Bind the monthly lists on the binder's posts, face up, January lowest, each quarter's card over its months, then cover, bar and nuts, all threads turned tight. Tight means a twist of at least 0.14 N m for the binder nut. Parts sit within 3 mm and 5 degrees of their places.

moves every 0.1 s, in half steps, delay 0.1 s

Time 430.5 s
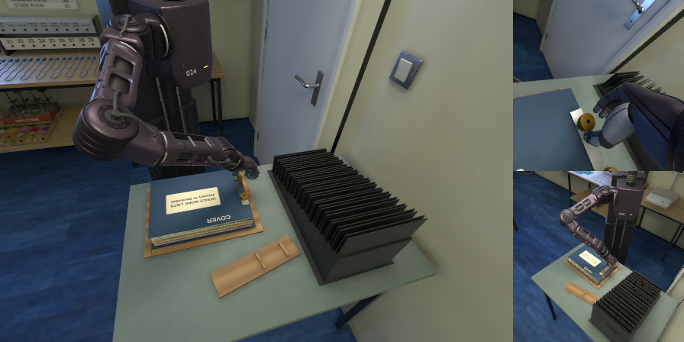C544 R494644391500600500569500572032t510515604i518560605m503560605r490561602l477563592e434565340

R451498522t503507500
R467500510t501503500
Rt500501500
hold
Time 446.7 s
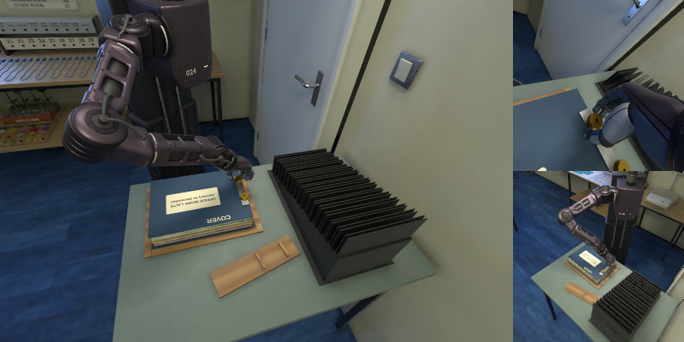C544 R491644390500600499572501569029t514519604i518560605m503560605r489561602l476563592e429566340

Re505490498
hold
hold
hold
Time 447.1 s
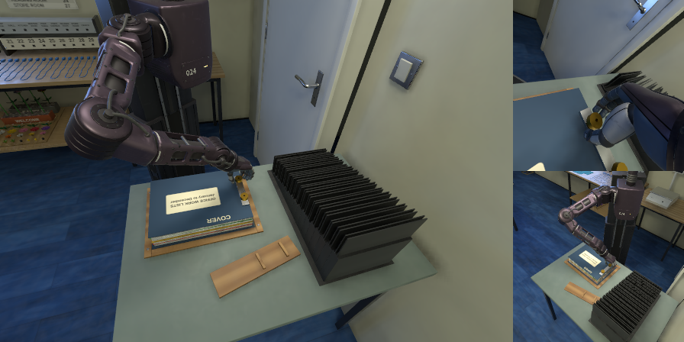C544 R491644390500600500569500572029t513519604i518560605m503560605r489561602l477563592e431564339

R502498501t500505500i499495500m500495500r500494500l500496500
hold
R502498501500502500500i500497500m500495500r500494500l500496500
R500500500500504500500t500504500i500501500m500501500r500494500l500495500
R500500500500506500500t500504500m500501500r500494500l500495500
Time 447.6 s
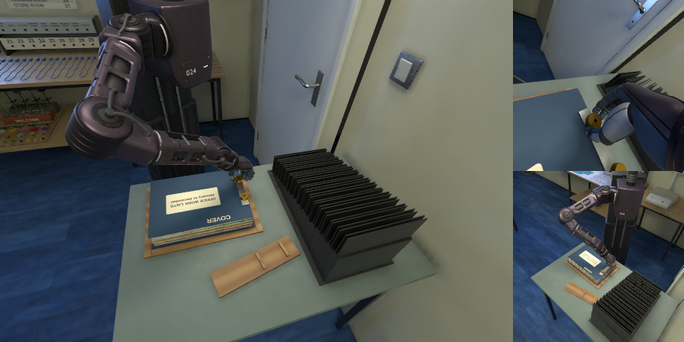C544 R491644390500600500570500572022t513523604i518558606m503556605r489555602l477559592e431564339

R499500502500510500500t500504499i500495499m500498499r500496500l500494500
R499500502500514500500t501513496i499488497m500494498
R501500503500518500500t502522491i499483495m500491497
R501500503500520500500t503525489i499482494
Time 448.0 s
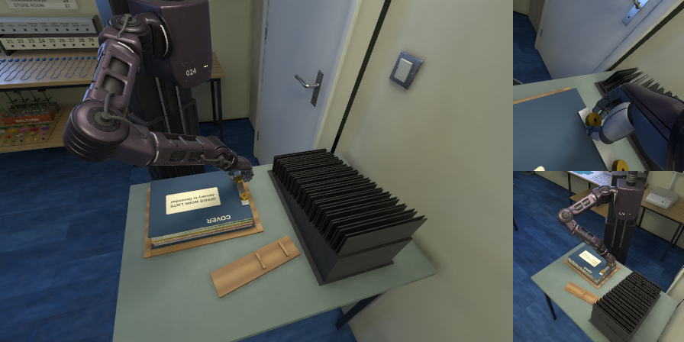C544 R491644390500600500574500567019t513525604i518558606m503556605r489550603l477553592e429566340

R499500502498522499500t503525489i499482494m501493498l500499500
R501500503498524499500m501493498
R501498503500526500500r500499500
R502500501500526500500m500492497
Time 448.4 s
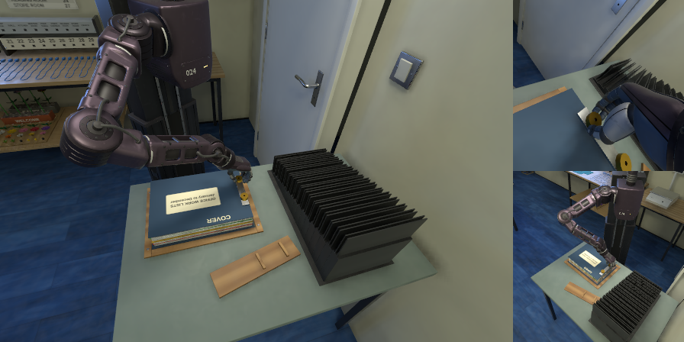C544 R491644390500600499584500555017t511527604i518557605m503555605r489550603l477551592e425571341

R502500501500526500500
R502500501500524500500t508524489
R502500501500524500500
R502500501500526500500
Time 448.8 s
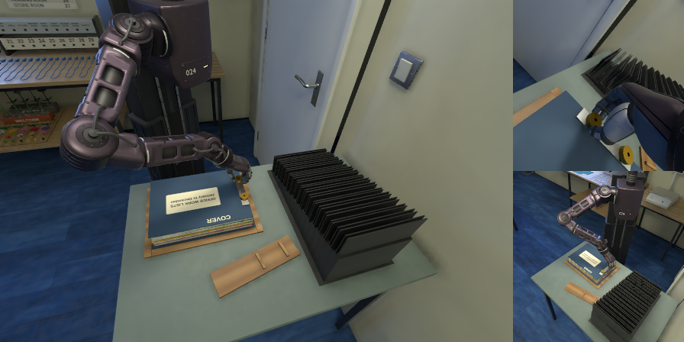C544 R491644390500600500592500539016t509527603i518556605m503555605r489549603l477551592e421576342

R502498501498524499500
R501498503498518499500t510524490
R501500503500512500500
R501498503500510500500t512524489
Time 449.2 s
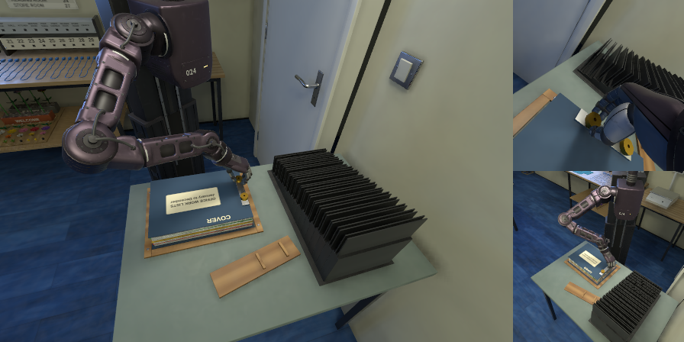C544 R491644390500600500597500524016t508527603i518556605m503554605r489549603l477551592e419580344

R501498503500510500500
R501498503500510500500
R501498503500508500500
R501500503499508502500t513525489i498482494m501495498
